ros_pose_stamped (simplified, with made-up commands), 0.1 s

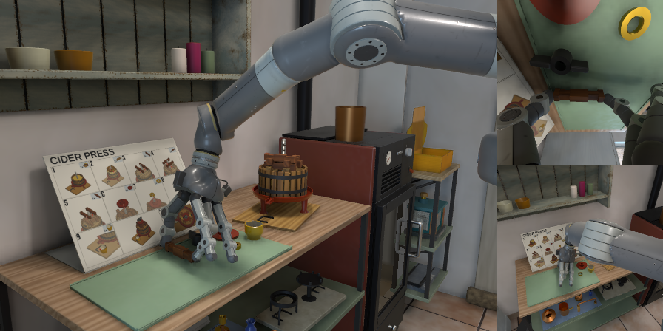R 650 395 32, -2 38 -93, -100 -1 2, 88, tips 0 -59 176, 30 121 160, 0 52 178, -30 121 160. Camera -27 891 381, 68 -70 -20, -72 -70 0
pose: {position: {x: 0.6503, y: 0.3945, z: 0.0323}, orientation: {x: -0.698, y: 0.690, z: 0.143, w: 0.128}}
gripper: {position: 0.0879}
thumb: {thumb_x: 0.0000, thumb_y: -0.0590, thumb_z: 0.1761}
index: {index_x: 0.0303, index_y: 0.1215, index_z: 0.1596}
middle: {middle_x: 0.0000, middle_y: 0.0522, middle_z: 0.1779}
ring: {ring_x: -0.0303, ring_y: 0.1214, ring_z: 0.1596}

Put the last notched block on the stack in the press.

pose: {position: {x: 0.6504, y: 0.3946, z: 0.0332}, orientation: {x: -0.698, y: 0.690, z: 0.143, w: 0.128}}
gripper: {position: 0.0720}
thumb: {thumb_x: 0.0000, thumb_y: -0.0425, thumb_z: 0.1751}
index: {index_x: 0.0303, index_y: 0.1136, index_z: 0.1655}
middle: {middle_x: 0.0000, middle_y: 0.0293, middle_z: 0.1749}
ring: {ring_x: -0.0303, ring_y: 0.1136, ring_z: 0.1655}
